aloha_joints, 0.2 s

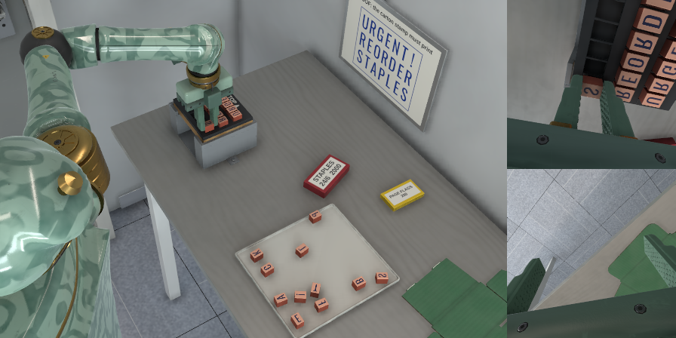R joints 122 48 -101 107 -110 112 -159, 468 -227 263, 0 0 -100, 0 100 0, 110. L joints 105 116 -101 106 118 -101 -35, 248 607 114, 1 -1 -100, 84 54 0, 21. Torso joints 291. Base. Camera 365 -373 1066, -1 66 -75, 100 2 0
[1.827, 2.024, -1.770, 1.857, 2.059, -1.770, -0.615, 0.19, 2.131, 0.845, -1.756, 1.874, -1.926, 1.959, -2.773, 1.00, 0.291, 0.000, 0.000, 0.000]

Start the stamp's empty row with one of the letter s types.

[1.829, 2.023, -1.784, 1.854, 2.047, -1.753, -0.624, 0.00, 2.130, 0.844, -1.757, 1.873, -1.926, 1.958, -2.773, 1.00, 0.291, 0.000, 0.000, 0.000]
